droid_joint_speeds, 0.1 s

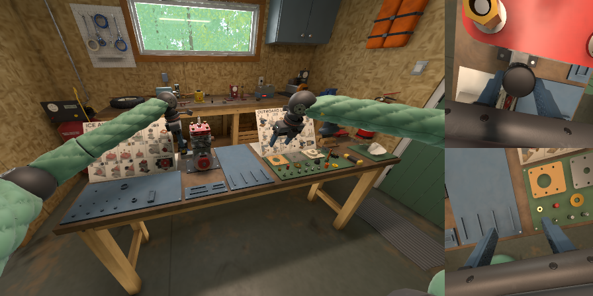R joints 122 77 -112 124 -94 80 -133, 662 -438 193, 35 0 -94, -1 -100 0, 70. L joints 81 24 -67 86 85 -99 -30, 861 -2 158, -1 -18 -98, -100 1 1, 47. Torso joints 523. Base. Camera 149 -28 517, 83 -22 -50, -26 -97 0

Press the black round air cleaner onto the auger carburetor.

[0.00, 0.00, 0.00, 0.00, 0.00, 0.00, 0.00, 0.36, -0.01, -0.01, 0.00, 0.00, -0.01, 0.01, 0.01, 0.66, 0.000, 0.000, 0.000, 0.00]
